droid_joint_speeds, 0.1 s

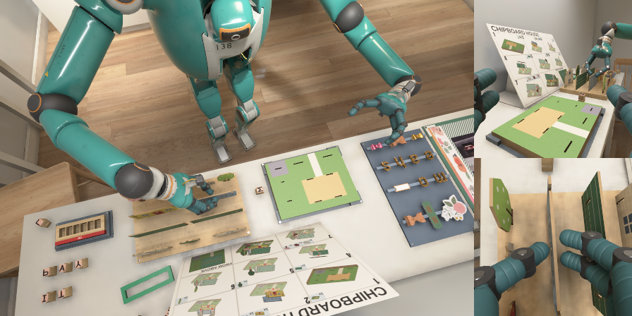R joints 35 65 -25 97 90 -68 40, 487 -286 879, 23 49 -84, 95 -30 9, 9, tips 0 -12 143, 12 14 145, -12 14 145. L joints 38 35 -10 55 139 -79 -11, 552 200 949, 25 -95 18, -97 -26 -4, 105, tips 0 61 146, 12 -61 146, -12 -60 146. Torso joints 482. Base. Camera 651 -266 1524, -33 15 -93, 49 87 -3

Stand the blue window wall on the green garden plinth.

[-0.04, -0.05, -0.03, -0.05, -0.04, 0.05, -0.05, 1.00, 0.000, 0.105, -0.056, 0.000, -0.090, -0.035, 0.000, -0.090, -0.035, 0.00, 0.00, 0.00, 0.00, 0.00, 0.00, 0.00, 0.17, 0.000, 0.000, 0.000, 0.000, 0.000, 0.000, 0.000, 0.000, 0.000, 0.000, 0.000, 0.000, 0.00]
